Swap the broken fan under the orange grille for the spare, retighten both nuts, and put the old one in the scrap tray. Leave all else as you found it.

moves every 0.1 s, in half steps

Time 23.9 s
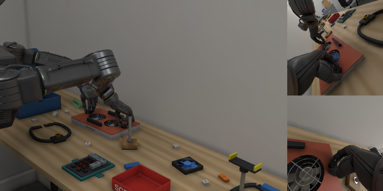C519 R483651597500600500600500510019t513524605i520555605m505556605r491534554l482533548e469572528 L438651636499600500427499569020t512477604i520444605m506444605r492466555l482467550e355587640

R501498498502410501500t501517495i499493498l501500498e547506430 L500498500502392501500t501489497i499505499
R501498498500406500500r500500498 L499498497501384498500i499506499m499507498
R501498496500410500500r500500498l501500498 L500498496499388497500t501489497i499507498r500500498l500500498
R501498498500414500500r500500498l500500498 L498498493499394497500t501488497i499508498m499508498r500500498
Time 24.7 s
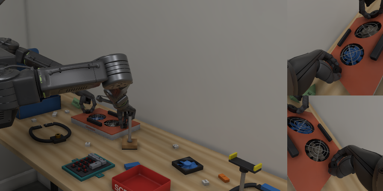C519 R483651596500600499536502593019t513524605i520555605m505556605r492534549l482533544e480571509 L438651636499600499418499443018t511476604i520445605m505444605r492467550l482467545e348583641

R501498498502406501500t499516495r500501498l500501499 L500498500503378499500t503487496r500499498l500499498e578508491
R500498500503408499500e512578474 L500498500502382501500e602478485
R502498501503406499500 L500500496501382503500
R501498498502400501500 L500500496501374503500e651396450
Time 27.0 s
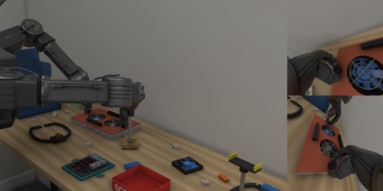C519 R484651597501600499478501598029t512519605i520560606m505561605r492534548l482533544e481585505 L438651636499600500486500401027t512480604i520440606m505440606r491465547l482465542e378562631

R495498496502594501500i500502500r500500504l501499504e500424504 L497498497498616499500t500502500r500500502l500500502e383554555
R494498498501594503500e497464507 L498498499500620500500r500501503l500501503e375566549
R496498499501596503500t500500499 L497498501501620498500e380558536
R500498500502600501500r500500502 L497498501501624498500e400542522
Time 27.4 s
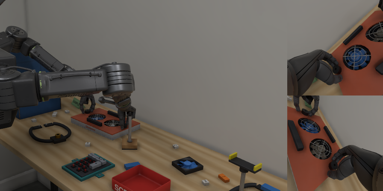C519 R483651597500600498532502595031t512517605i520561606m505561605r492534552l482533547e481576506 L438651635498600500425498433029t512481604i520439606m505439606r492466550l481466545e359570639

R502496501503602499500l500500502e487520529 L498498499499626497500r500500502l500500501e427522511
R500496500503592497500r500500502 L497498501499616497500l500500501
R500498500501582498500 L499498502500600496500l500500501
R501500498501574498500r500500502l500500501e481510546 L501496503500590496500r500500502l500500501e497510501
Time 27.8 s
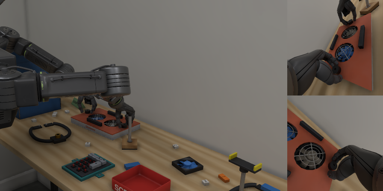C519 R483650597500600500576500565031t512517604i520561606m505561605r492534554l482532549e479579510 L437651635498600500400498494030t512482604i520439606m505439606r492466552l481466546e349571640

R501500498500574500500e475500555 L504496501501588498500l500500501e492554504
R499500497500576500500 L502496501501594498500r500500502l500500501
R498498499500580500500e465492566 L499498497498602499500r500500502l501501503
R497498497498590499500e449478579 L499498497496618499500r500500502
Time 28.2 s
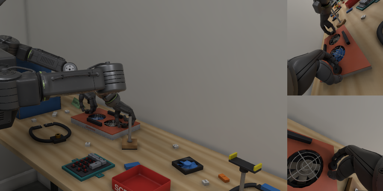C519 R483651597500600500597500526031t512517604i520561606m505561605r492534555l482532550e475579519 L438651636498600501412498547029t512482604i520439606m505439606r492466554l482466548e349580641

R499498497498594499500e437468588 L500498494496620499500l500500501
R499498497498570499500 L500496494497590497500l500500501e558538488
hold
hold
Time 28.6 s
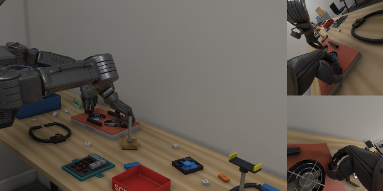C519 R483651597500600499599500489031t512517604i520561606m505561605r492534555l482532550e467575530 L438651636500600499443500582029t512482604i520439606m505439605r492466555l482466550e358587639

Ll501501500
hold
hold
hold
L503500499
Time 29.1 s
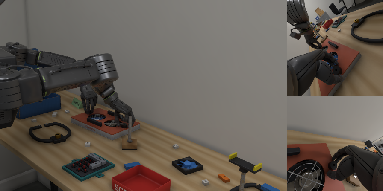C519 R483651597500600499599500488031t512517604i520561606m505561605r492534555l482532550e467575531 L438650636500600500443500583029t512482604i520439606m505439605r492466555l482467550e358587639

R501498496
hold
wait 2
Ri500499500m500499500 Li500501500m500501500
R499500497503498499500t500504501i500494500m500495500e497494503 Lt501496501i500506500m500505500
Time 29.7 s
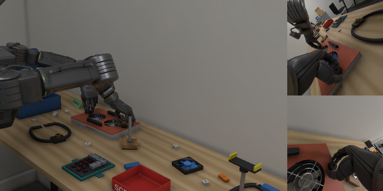C519 R483651597500600499599500489031t512517604i520561606m505561605r492534555l482532550e467575530 L438651636500600500443500582029t512482604i520440606m505439605r492466555l482467550e358587639

Rm500495500e497492503 L499498497500496500500
R499498497503496499500t500504500i500494500m500495500 Lt501495500i500506500m500506500
R500498496500494500500t500506500i500494500m500495500 L499498497500494500500t500494500i500506500m500506500
R500498496500492500500t500501500i500498500m500494500 L499498497502494501500t500498499i500502499m500501499
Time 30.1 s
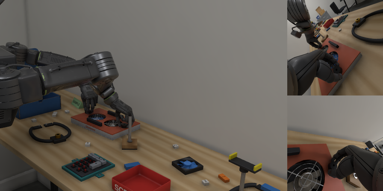C519 R483651597501600500600500491022t512521605i521555606m505555606r492534555l482532550e467574530 L438651636500600500442500581021t513478605i520445606m505445606r492466555l482467550e358587639

R499498497500488500500t501506499i499496499m500497499 L499498497502488501500t501492498i500504498m500503498
R499498497500474500500t501513496i498494497m500496497r500500498l500501498 L499498497501472498500t501486496i499506498m500505497r500500498l500500498
R499498497500454500500t501518494i498491497m499494496l501500498 L499498497501452498500t502483495i499508498m500508497
R500498496500428500500t501516495r500500497l501500498 L499498497502418501500r500500497
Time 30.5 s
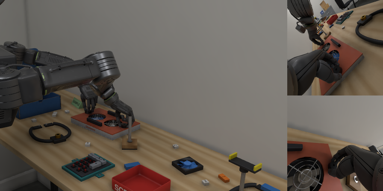C519 R483651597500600500600500504019t513523604i520554605m505554605r492534554l482533548e469573528 L438651636500600500431500572019t512477604i520446605m505445605r492466554l482467548e354586640

R500498496500410500500t501516495i499490497m500492497l501500498e545504431 L501498498502392501500i498509497l501500498e455456507
R501498496500406500500r500500498 L499498497500384500500r500500498
R501498496500410500500t500515495r500500498l500500498 L498498495499390497500r500500498l501499498e475454504
R501498498500414500500 L498498493499394497500
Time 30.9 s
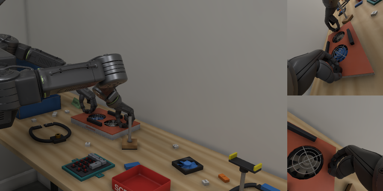C519 R483651597500600500588500548019t514523604i521554605m505554605r492534552l483533546e476572517 L438651636498600501403498525018t513476604i520445605m505445605r492466552l483467547e347578641

R499498497500406500500t499515495r500500498l500500498 L498498495499384497500r500500498l500500498
R499498497499398502500 L499498497501372498500e511546498
R500498496501398503500t499516496m499493498r499500498e516500463 L501496498501368496500t504485496r500500498l500500498
R500498496501402503500e513512471 L502496501503372497500e562534493
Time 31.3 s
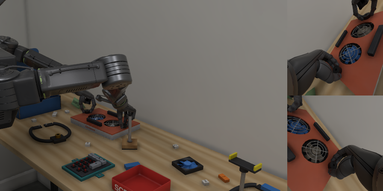C519 R483651597500600499549501587019t513523604i521554605m506554605r492534550l482533544e479571509 L438651636498600499409498459018t511476604i520446605m505445605r492467550l482467545e348582641

R501498498502406501500 L502498501503378499500e583504490
R503498499503408499500e512574474 L501498498502382501500e604480484
R503498499502408501500r500501499l500501499 L501500496499382502500t503483495i499508498r500499499l500499499
R503498497502400501500 L501500496501374503500e649398449
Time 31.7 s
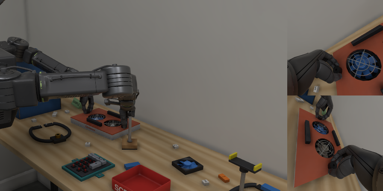C519 R483651597501600499496501600019t513523605i520554605m505554605r491534549l482533544e481580505 L438651636500600499457499410018t512477605i520446605m505446605r492466548l482467544e362581639

R501498496503404503500 L501498498501378503500e651386433
R499498497503432503500 L497494501506412502500
R497498497503464503500 Lr499499499l500499500
hold
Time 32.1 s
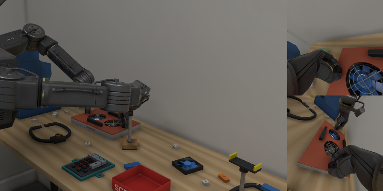C519 R484651597501600500448500586019t513523605i521554605m505554605r492534548l482534543e479590508 L439651636501600500519500402018t512477604i520446605m505445605r492465547l482465543e381566630

hold
L498498499
R499498497t499510497i499494498m500495498r500501499l500501500 L499498497499500502500t502489497i499506498m500505498r500499500
R501498498499502502500t500502500i500499500m500499500r500501500l500501500 L500498496499502502500t500497500i500501500m500501500r500499500e509490493
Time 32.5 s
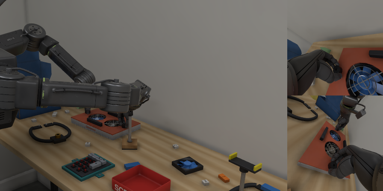C519 R484651597500600501447500585019t512523605i521554605m505554606r492535547l482534543e479590508 L438651636500600501520501402019t513477605i520446605m505445605r491464547l482465543e381566630

R500498500498506499500t500499500i500501500m500501500r500499500l500499500 L500498496499504502500t500501500i500499500m500499500r500501500e512484490
R500498500498508499500t500499500i500501500m500501500r500499500l500499500 L500498496500506500500t500501500i500499500m500499500r500501500e510482491
R501498498500516500500t500498500i500502500m500502500 L500498496500514500500t500502500i500498500m500498500e501486496
R501498498500534500500t500498500i500502500m500503500 L500498496500534500500t500503500i500498500m500498500
